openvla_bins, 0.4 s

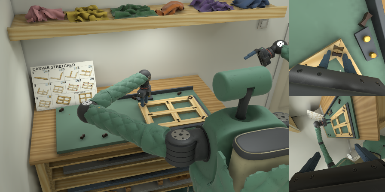R 648 -190 1776, -85 52 12, 50 71 49, 110. L -1 49 1957, 0 84 54, 50 -47 73, 38. Base. Camera 1168, 0 -84 -55

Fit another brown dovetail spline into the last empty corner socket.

128 128 128 128 128 128 255 127 118 122 128 128 128 101 128 128 128
